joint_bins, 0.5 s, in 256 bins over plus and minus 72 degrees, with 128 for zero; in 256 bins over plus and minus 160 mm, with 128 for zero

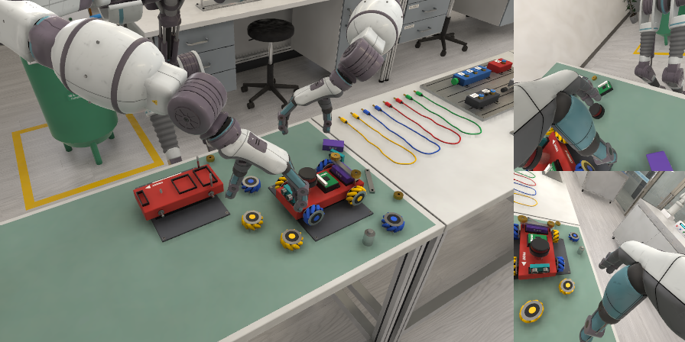R joints 131 40 -117 86 111 -38 -13, 846 -138 201, -1 -1 -100, 64 77 -1, 119, tips 21 -14 152, 33 129 154, 9 130 155. L joints 112 55 -99 107 124 -67 -80, 582 163 119, -2 -3 -100, 51 86 -4, 102, tips 22 3 153, 33 -119 154, 9 -120 155. Torso joints 451. Base. Camera 1369 -455 780, -67 38 -64, 50 86 -1

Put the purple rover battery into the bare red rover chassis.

128 128 128 128 128 128 128 255 128 128 128 128 128 128 128 128 128 123 135 127 115 130 110 95 218 128 128 128 128 128 128 128 128 128 128 128 128 128
